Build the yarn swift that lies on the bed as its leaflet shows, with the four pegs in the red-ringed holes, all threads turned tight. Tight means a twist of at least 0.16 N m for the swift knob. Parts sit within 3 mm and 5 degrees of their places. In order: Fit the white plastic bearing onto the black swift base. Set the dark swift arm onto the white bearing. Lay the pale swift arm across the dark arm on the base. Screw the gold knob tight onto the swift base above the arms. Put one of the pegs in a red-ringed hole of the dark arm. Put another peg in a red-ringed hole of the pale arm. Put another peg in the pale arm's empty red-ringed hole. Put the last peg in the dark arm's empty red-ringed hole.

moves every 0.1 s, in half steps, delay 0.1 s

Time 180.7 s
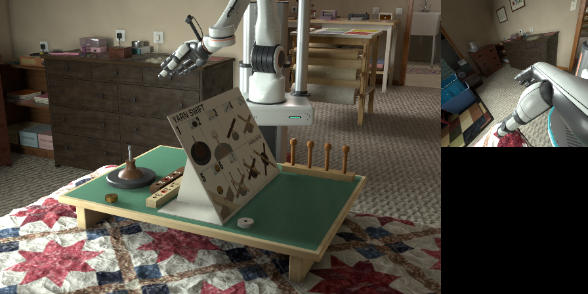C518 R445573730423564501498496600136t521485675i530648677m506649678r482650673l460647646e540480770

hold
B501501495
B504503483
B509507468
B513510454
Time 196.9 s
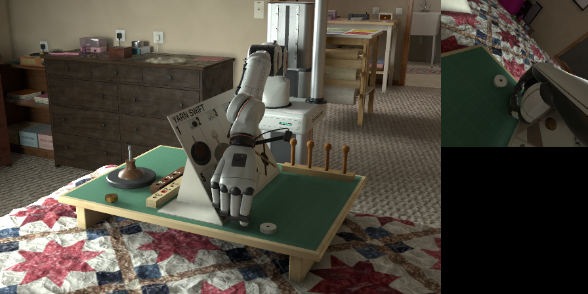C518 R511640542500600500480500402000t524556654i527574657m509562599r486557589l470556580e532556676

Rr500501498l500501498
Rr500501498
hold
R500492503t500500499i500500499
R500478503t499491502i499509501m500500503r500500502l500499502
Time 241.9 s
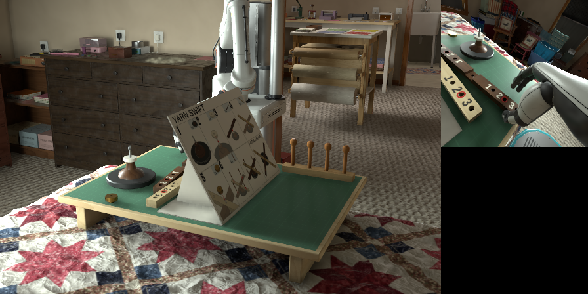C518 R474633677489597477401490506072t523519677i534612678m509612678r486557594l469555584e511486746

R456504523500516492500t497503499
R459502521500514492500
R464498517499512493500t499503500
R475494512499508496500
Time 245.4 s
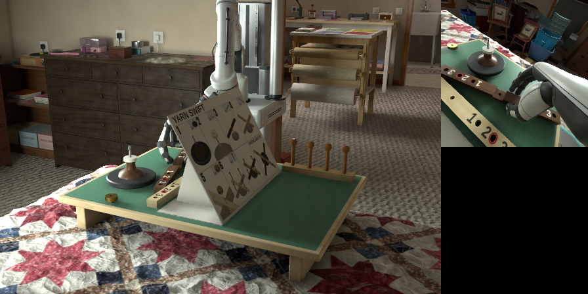C518 R463633651495596472402500517029t522545674i533595677m509596676r486557591l470556582e504493733

Rt502523492i498485496m499488496r500500496l501501496
Rr500501496
Rt503526491i499484496m499486496r500501496l500501497
Ri499484496r500501496l500501497
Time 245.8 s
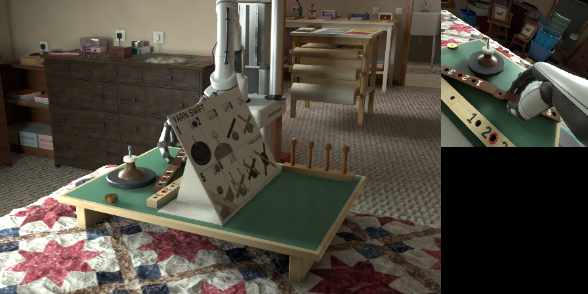C518 R462633651495596471402500517026t522547674i533594677m508595675r486557586l470557578e504493733

Rt503527491i499483496m500485496r500501496l500501497
Rt503528490r500501496l500501497
hold
Rr499502498l500501498
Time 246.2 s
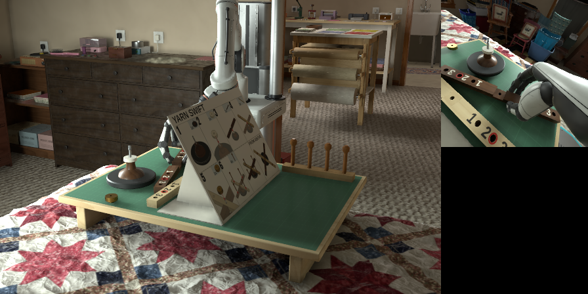C518 R462633651495596472402500517026t522546674i534593678m509593676r486558582l469559574e504492733

hold
R500500500
Rr500502499
hold
R500500500
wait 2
R501486501
R499470501
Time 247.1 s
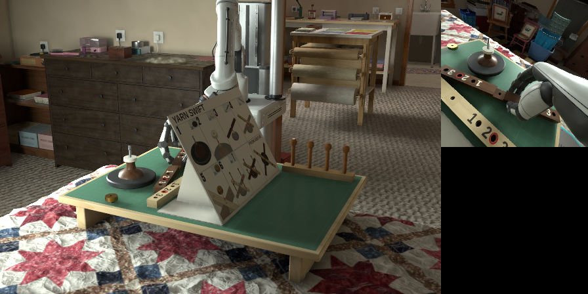C518 R463633651494596472402500518026t522546674i534593678m509593676r486561580l469559572e504493733

R496452501497502500500
R493442501497506500500
R493432495500516500500
R498428489500526500500
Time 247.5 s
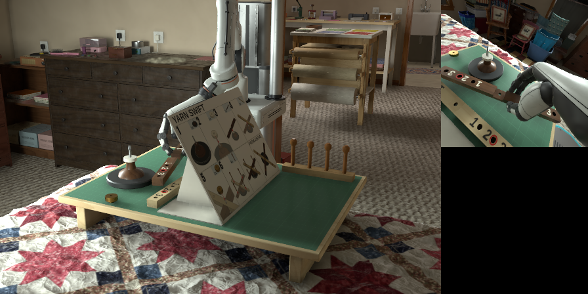C518 R462624651494595471402500520026t523546675i534593678m509593677r486561580l469559572e504489739

R499432484499530499500
R498434480497532500500
R494438476499534501500
R489440473500534500500
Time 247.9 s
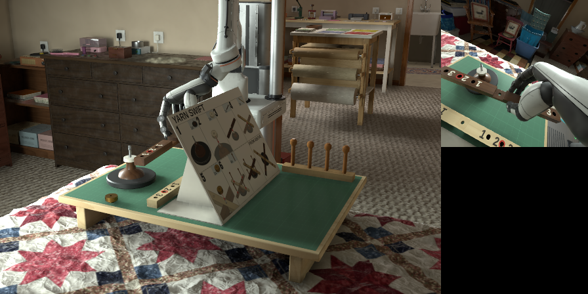C518 R461610648488595472408500540026t523546675i534593678m509593677r486561580l469559572e505489740

R479448471499534499500
R470452467497534500500
R463460466499534501500
R455466465499534501500
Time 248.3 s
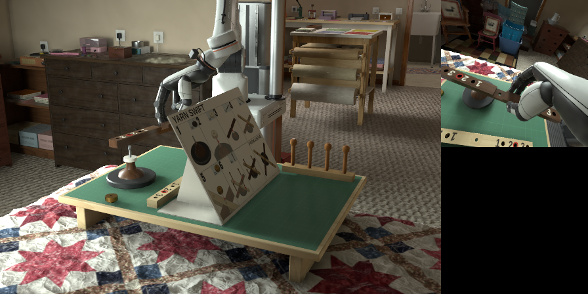C518 R457598641481595476422501562026t523546675i534592678m509593677r486561580l469559572e504493732

R449478465499532501500
R446490468499532501500
R448506472497528503500
R452520476497522503500
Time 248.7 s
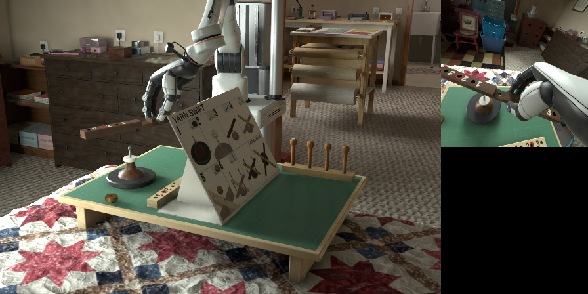C518 R446593633476595482440500580026t523546675i534592678m509593677r486561580l469559572e499503719

R464530484497516503500
R476536492499508501500
R489530497499502501500
R496520501
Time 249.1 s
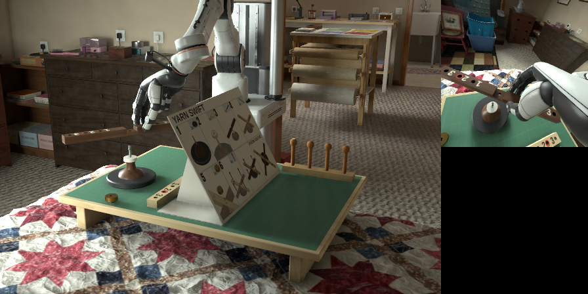C518 R438599629473595485451500587026t523546675i534592678m509593677r486561580l469559572e494513711

R500508503499500501500
hold
hold
hold
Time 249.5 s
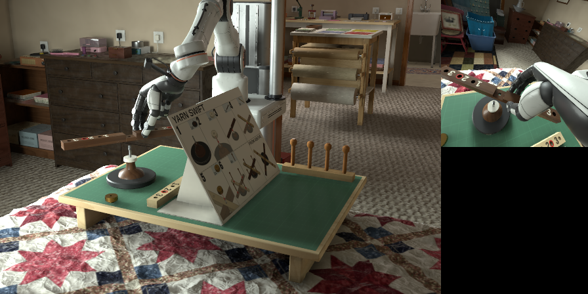C518 R437603629472595485452500588026t523546675i534592678m509593677r486561580l469559572e494514710

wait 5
R498496504
hold
hold
hold
R500498500
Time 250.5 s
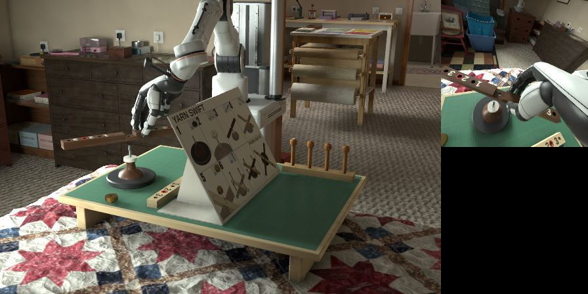C518 R437602629472595484452500588026t523546675i534592678m509593677r486561580l469559572e494514710

R500498494
R500498492
R500498492501500501500
R502498493
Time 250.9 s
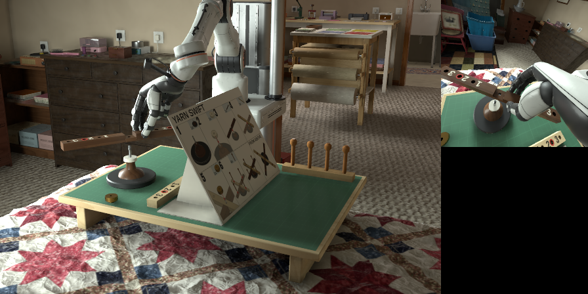C518 R437602628472595485452500588026t523546675i534592678m509593677r486561580l469559572e494515709

R502502493
R500500492
R500498492500500500500
R500498492
